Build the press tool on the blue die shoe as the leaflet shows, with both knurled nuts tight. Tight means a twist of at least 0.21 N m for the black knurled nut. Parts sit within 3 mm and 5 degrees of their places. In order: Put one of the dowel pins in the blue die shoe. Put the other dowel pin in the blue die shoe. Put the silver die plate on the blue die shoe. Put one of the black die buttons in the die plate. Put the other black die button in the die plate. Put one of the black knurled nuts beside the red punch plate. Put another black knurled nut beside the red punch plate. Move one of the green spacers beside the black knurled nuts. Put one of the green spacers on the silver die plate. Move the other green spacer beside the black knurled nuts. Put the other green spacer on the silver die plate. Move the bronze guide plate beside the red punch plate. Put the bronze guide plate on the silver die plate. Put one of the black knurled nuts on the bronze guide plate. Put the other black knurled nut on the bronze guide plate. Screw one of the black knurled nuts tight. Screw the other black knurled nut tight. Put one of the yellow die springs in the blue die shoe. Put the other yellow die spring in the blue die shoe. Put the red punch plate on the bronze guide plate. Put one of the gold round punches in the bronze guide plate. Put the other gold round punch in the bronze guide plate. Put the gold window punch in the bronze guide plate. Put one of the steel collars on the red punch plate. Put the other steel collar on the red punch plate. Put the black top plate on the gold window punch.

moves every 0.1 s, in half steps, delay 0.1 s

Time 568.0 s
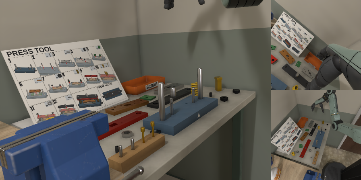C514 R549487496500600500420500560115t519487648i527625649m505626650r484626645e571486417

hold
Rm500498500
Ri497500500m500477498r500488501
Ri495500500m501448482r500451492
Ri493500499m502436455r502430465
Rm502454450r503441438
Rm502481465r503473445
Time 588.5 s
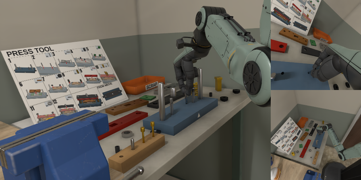C514 R543562464501600501466499594000t519543649i522567650m508553582r486550573e562529354

R500502500
R500502500
R500502500
R500504500
hold
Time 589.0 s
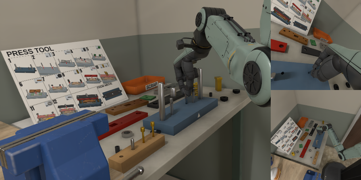C514 R543562464501600501466499594000t519543649i522567650m508553582r486550573e562529354

R500502500
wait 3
R500498500
R500494500
R500494500
R500496500
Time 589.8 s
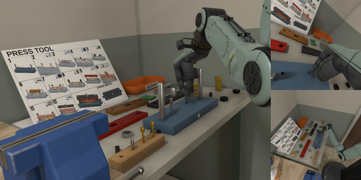C514 R543562464501600501466499594000t519543649i522567650m508553582r486550573e562529354

hold
R500498500
hold
R500500500
R500502500
hold
R500502500
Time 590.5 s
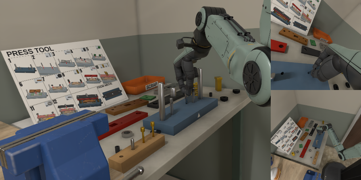C514 R543562464501600501466499594000t519543649i522567650m508553582r486550573e562529354

R500502500
R500504500
hold
R500502500
R500502500
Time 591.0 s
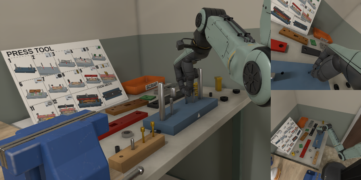C514 R543563464501600501466499594000t519543649i522567650m508553582r486550573e562529354

hold
hold
hold
R500496500
R500494500
R500494500
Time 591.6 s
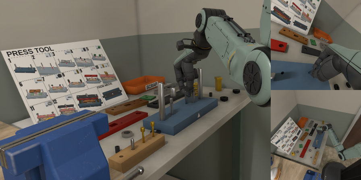C514 R543563464501600501466499594000t519543649i522567650m508553582r486550573e562529354

R500496500
hold
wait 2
R501500502
R501502502
R500502500
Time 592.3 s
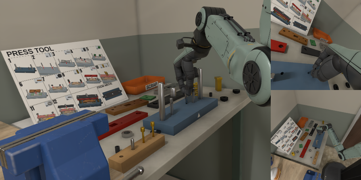C514 R543562464501600501466499594000t519543649i522567650m508553582r486550573e562529355

R499502498
R500502500
R500502500
R500502500
R500504500
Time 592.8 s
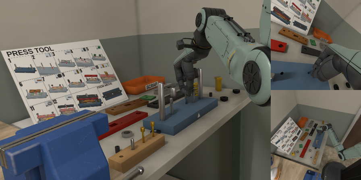C514 R543562464501600501466499594000t519543649i522567650m508553582r486550573e562529354

hold
hold
hold
R500498500
R500494500
R500494500
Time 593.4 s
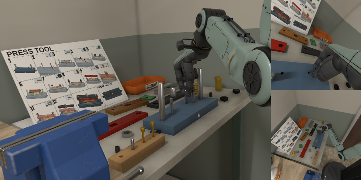C514 R543563464501600501466499594000t519543649i522567650m508553582r486550573e562529354

R500496500
R499498498
R498498496
hold
R499502498
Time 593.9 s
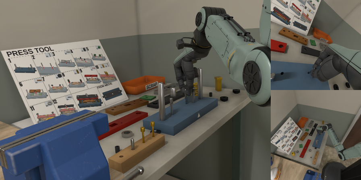C514 R543562464501600501466499594000t519543649i522567650m508553582r486550573e562529354

hold
R500502500
R500502500
R500502500
R500504500
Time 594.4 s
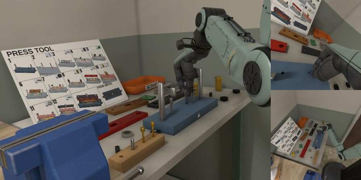C514 R543562464501600501466499594000t519543649i522567650m508553582r486550573e562529354

hold
R500502500
R500502500
hold
hold
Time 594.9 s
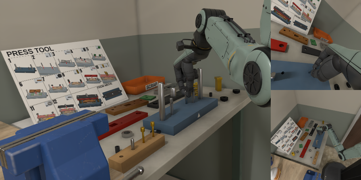C514 R543563464501600501466499594000t519543649i522567650m508553582r486550573e562529354

hold
R500502500
R500504500
hold
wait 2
R500504500
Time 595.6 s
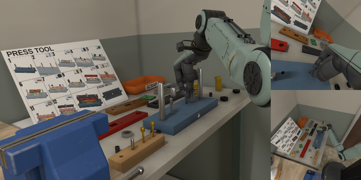C514 R543564464501600501466499594000t519543649i522567650m508553582r486550573e562529354

R500508500
R500510500
R500510500
hold
R500502500
